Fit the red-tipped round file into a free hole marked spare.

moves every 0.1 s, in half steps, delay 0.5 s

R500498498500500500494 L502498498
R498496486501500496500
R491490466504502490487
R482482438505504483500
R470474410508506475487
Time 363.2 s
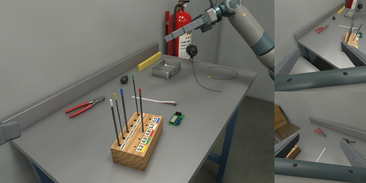C530 R531557456408535481494536593128e644592434 L435549314501551586599490505128e438589217

R467472393509506471500e481412539
R468474391509506471500e450426542
R471476396507506471488e403456545
R471476398507506471500e371464545
R469476395509506471487e357450543
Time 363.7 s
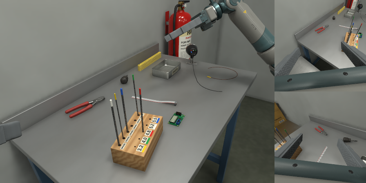C530 R529556450411541482498535594097e645588435 L435549314501551586599490505128e438589217

R466476391509506471500e348432537
R467476385509506469488e337414529
R467478381510508467500e324404519
R468480379510508467487
R466484377510506467500e338374489 Le500502500
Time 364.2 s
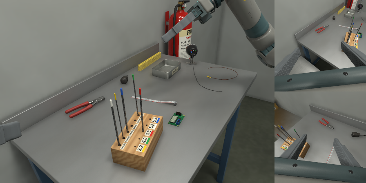C530 R522551428421561489509529595072e633575444 L435549314501551586599490505128e438589217

R466486377510506467500e364354477
R466492377510506465500e388334465 L502498498
R468496377510508465500e397330450
R471502384507506469500e411342438
R473504394507506473497e424362434
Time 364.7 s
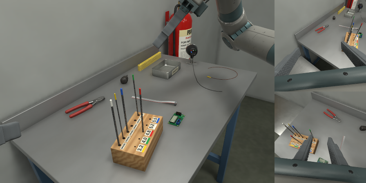C530 R514547404437578499521519596046e598557450 L435549314501551586599489506128e438589217

R480508415504504478497e444390438
R485508435503504482500e458416448
R491506460e477448466
R497502479499500496500
hold
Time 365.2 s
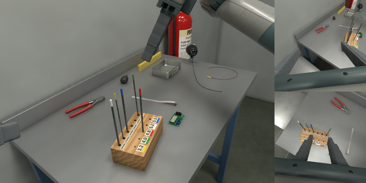C530 R506546378459591508529505596044e572523442 L435549313501551586599489505128e438589217

hold
hold
R502500498500500500500
R500506502500500500473
R492520513
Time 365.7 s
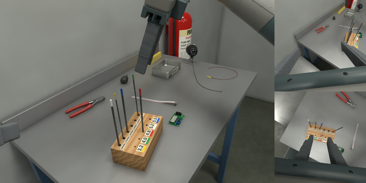C530 R503548367469594511531499595043e563505432 L435549313501551586599489505128e438589217

R484538524
R479556529
R482568525
R489576514
R497576506
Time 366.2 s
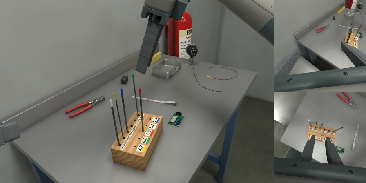C530 R503548367469594511531500595018e563505432 L435549313501551586599489505128e438589217

R504572501
R504562501
R504550501
R504536501
R502522500
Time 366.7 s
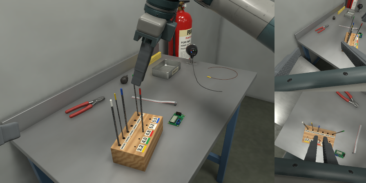C530 R499561372469594510531500595016e563514436 L435549313501551586599489505128e438589217

hold
hold
hold
R504500501498500500484
hold
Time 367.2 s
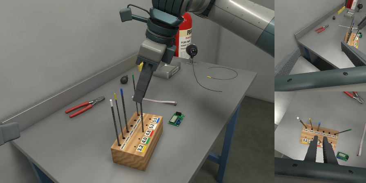C530 R499573372469594510531500595016e561523438 L435549313501551586599489505128e438589217

hold
R504498499500500500500
hold
hold
hold
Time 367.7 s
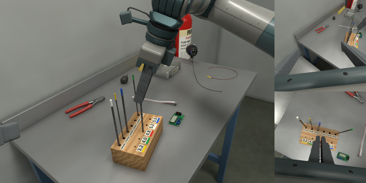C530 R499574372469594510531500595004e561524438 L435549313501551586599489505128e438589217

hold
hold
hold
R506498501
hold
hold
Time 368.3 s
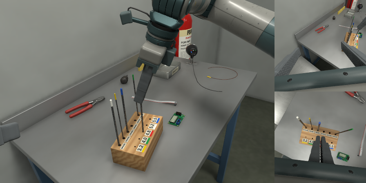C530 R499574372468594510531500595003e561524438 L435549313501551586599489505128e438589217

hold
R504486499
R504472499
R504450499
R506436499e508458491
R504428501e510454489
R502428502
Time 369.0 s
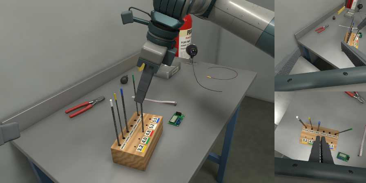C530 R499574372468594510531501595003e562524438 L435549313501551586599489505128e438589217

R492438509
R483448515502500502500
R471468528
R462484534
R464502534
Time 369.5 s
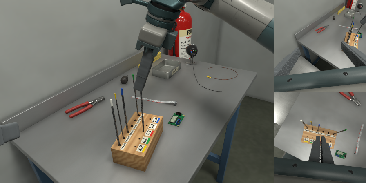C530 R499563372469594510531500595004e563517437 L435549313501551586599489505128e438589217

R471512528
R485522516
R495526507
R500522502
hold
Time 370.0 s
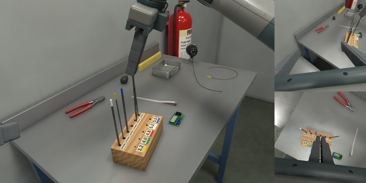C530 R494555377468594510531500595004e563513436 L435549313501551586599489505128e438589217

hold
R504498499
hold
hold
R504500501
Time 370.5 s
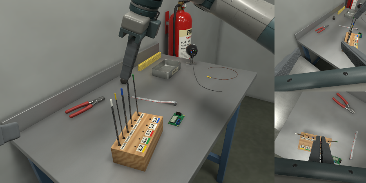C530 R490560379468594511531500595004e563517437 L435549313501551586599489505128e438589217

R504504503
R504510503
R504512503
R504514501
R502512500
R502512500
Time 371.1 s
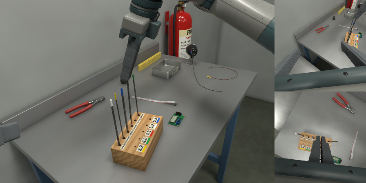C530 R491560379468594511531500595004e563517437 L435549313501551586599489505128e438589217

R502512500
R504514501
R504514501
R504512501
R502512498
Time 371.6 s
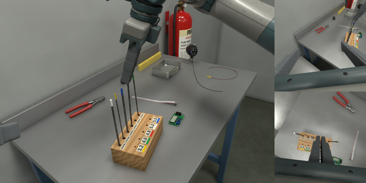C530 R491563380468594511531500595004e563519437 L435549313501551586599489505128e438589217

R502512498
R502514498
R504514501
R504514501
R504512501
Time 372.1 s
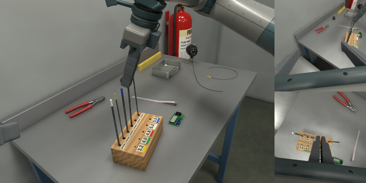C530 R491566380468594511531500595004e563521438 L435549313501551586599489505128e438589217

R504512501
R504512501
R504514501
R502514500
R502514500
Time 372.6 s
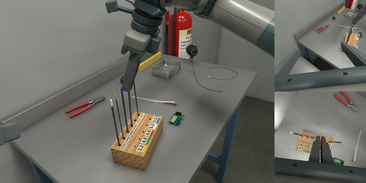C530 R491569380468594511531500595004e562523438 L435549313501551586599489505128e438589217

R502512500
R504512501
R504510501
hold
R502498500
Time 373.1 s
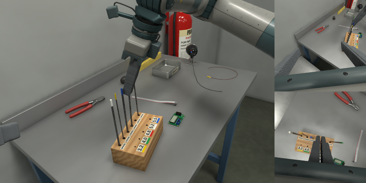C530 R491572380468594511531500595004e562525439 L435549313501551586599489505128e438589217

R502498500
hold
hold
hold
hold
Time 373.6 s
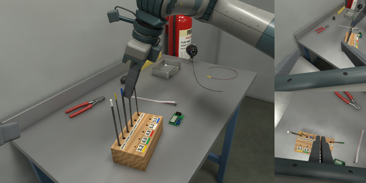C530 R491574380468594511531500595004e562527439 L435549313501551586599489505128e438589217

R504498501500500500510
hold
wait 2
R502496500
R502484500
R502466500
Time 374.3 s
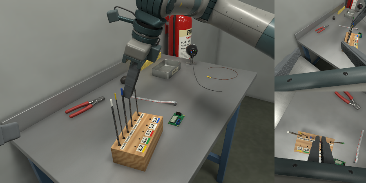C530 R491574380468594511531500595014e562527439 L435549313501551586599489505128e438589217

R502440500
R504418499
R509404497
R517400495
R530406491
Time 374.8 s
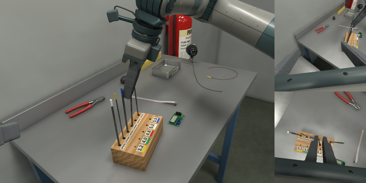C530 R491574380468594511531500595014e562526439 L435549313501551586599489505128e438589217

R545414487500500500530e530434489
R549428486e534438490
R547444486
R532468491
R517484497
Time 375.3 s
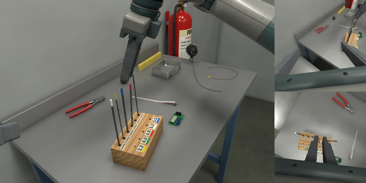C530 R491557379468594511531500595014e563517437 L435549313501551586599489505128e438589217

hold
hold
hold
hold
hold
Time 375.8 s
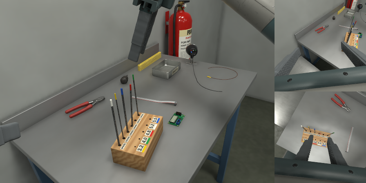C530 R500543376468594511531500595044e569505435 L435549313501551586599489505128e438589217

hold
hold
hold
hold
hold
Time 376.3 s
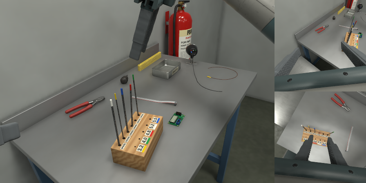C530 R500543377468594511531500595044e569505435 L435549313501551586599489505128e438589217

hold
hold
hold
hold
hold
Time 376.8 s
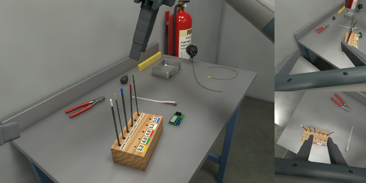C530 R500543377468594511531500595044e569505435 L435549313501551586599489505128e438589217

done
